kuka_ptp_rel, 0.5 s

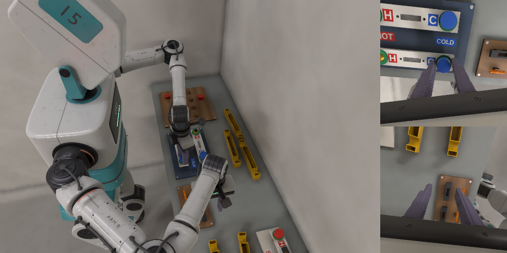R joints 88 50 -95 111 -93 85 -36, 427 -217 108, 0 0 -100, -99 -12 0, 53. L joints 90 22 -106 114 -97 76 -67, 352 51 59, 0 0 -100, 34 -94 0, 37. Torso joints 387. Base. Camera 325 -643 991, 6 68 -73, 99 -10 -2

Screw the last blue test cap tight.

R: PTP_REL {A1 -0.07, A2 -0.04, A3 -0.04, A4 -0.01, A5 -0.08, A6 -0.06, A7 0.03}
L: PTP_REL {A1 -3.38, A2 0.99, A3 3.16, A4 0.20, A5 -2.30, A6 2.86, A7 63.04}
